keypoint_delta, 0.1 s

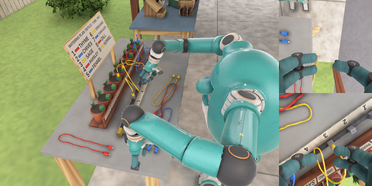R -29 782 1015, -35 94 -5, -66 -28 -70, 27, tips 0 -23 129, 12 21 131, -12 21 131. L -60 710 453, 0 100 0, -25 0 -97, 26, tips 0 22 130, 12 -21 131, -12 -21 130. Base. Camera 933, -5 65 76, 100 8 0

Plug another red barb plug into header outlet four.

R501496470516504508538514480t500499500i500500500m500500500 L500501500499499495501499504t500500500i500500500m500500500 B500500500
